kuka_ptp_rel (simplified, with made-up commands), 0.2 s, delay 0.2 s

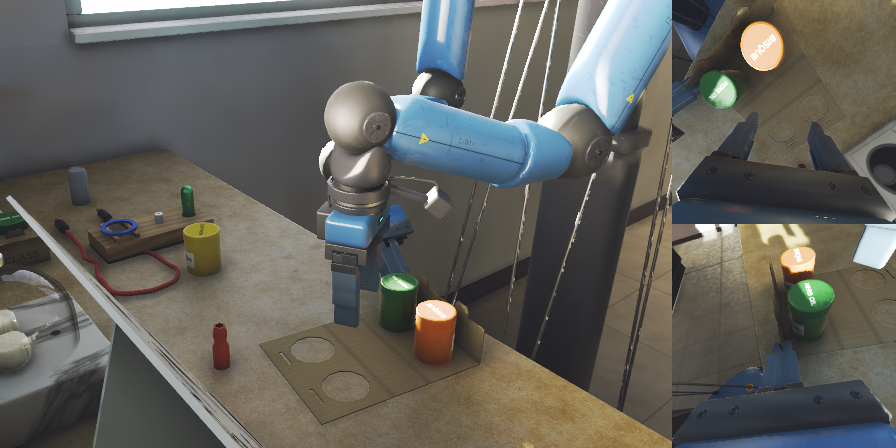R joints -20 -4 92 50 -69 104, 405 68 20, 8 78 -62, 100 -10 0, 0. L joints -9 21 88 1 -110 -46, 544 142 90, -3 -1 -100, 82 57 -3, 70. Torso joints 821. Base. Camera 961 672 499, -53 -74 -42, -82 58 2

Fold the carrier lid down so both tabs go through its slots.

R: PTP_REL {A1 -0.03, A2 -0.10, A3 0.27, A4 -0.06, A5 -0.09, A6 0.15}
R: GRIP(0.0)
L: PTP_REL {A1 0.08, A2 6.90, A3 -12.98, A4 -0.25, A5 2.87, A6 -15.03}
